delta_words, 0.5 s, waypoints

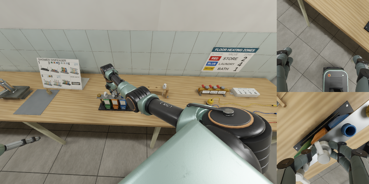R -193 617 543, 0 100 1, 78 0 -63, 23, tips 0 -20 145, 12 19 146, -12 20 147. L -504 471 111, -20 91 37, 82 -5 56, 126, tips 0 75 145, 12 -74 147, -12 -74 147. Base. Head -35 47. Camera 1595, 0 73 68, 100 0 0

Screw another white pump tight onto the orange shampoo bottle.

R left 1 ccw 27 open 19t500490500i500511500m500511500 L right 0 tipaway 0
